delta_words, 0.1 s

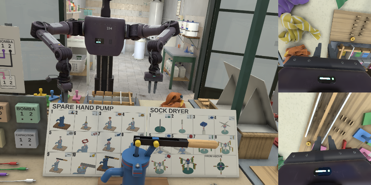R -403 544 1261, 0 100 0, -60 0 80, 23. L 120 470 1350, 0 100 0, -100 0 -10, 21. Base. Camera 664, 3 34 94, 100 -8 0

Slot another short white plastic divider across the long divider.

R left 39 down 7 near 39 cw 15 L right 0 B500500500
